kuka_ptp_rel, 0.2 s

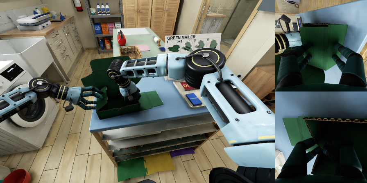R joints 103 13 -112 77 -83 92 149, 516 -105 912, 1 -34 -94, -3 94 -34, 0, tips 18 -1 128, 19 13 129, -19 7 127, -19 -7 127. L joints 82 52 -88 90 -44 55 110, 518 85 961, 1 -83 -55, 0 55 -83, 57, tips 18 40 131, 19 -34 131, -19 -34 131, -19 40 131. Torso joints 651. Base. Camera 133 -20 1355, 70 -18 -70, -25 -97 0

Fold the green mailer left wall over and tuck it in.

R: PTP_REL {A1 -0.07, A2 -0.02, A3 -0.03, A4 -0.05, A5 -0.04, A6 -0.06, A7 -0.02}
L: PTP_REL {A1 0.41, A2 -0.23, A3 -0.41, A4 -0.16, A5 -0.60, A6 0.36, A7 0.69}
L: GRIP(43.7)
L: SET_thumb({thumb_x 0.0, thumb_y -3.7, thumb_z 0.4})
L: SET_index({index_x 0.0, index_y 3.6, index_z -0.5})
L: SET_middle({middle_x 0.0, middle_y 3.7, middle_z -0.5})
L: SET_ring({ring_x 0.0, ring_y -3.7, ring_z 0.0})
